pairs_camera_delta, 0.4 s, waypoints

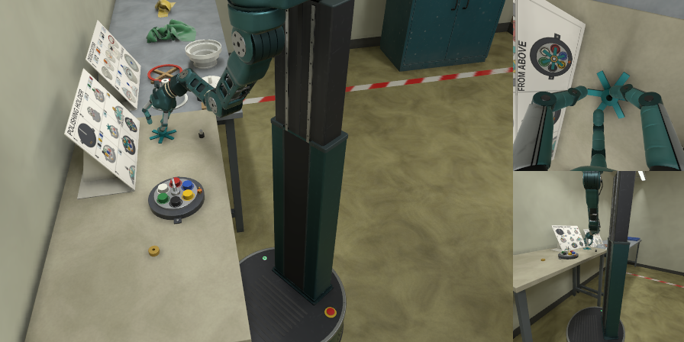R -382 -184 1711, -34 70 63, 94 29 18, 41, tips 0 -29 152, 25 14 152, -25 14 152. Base. Camera 1018, -4 -76 -65

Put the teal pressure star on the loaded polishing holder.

position x=+0 y=+23 z=+19 grip=+12 thumb thumb_x=+0 thumb_y=-6 thumb_z=+0 index index_x=+5 index_y=+3 index_z=+0 middle middle_x=-5 middle_y=+3 middle_z=+0 | base forward=+0 left=+0 turn_left=+0.0
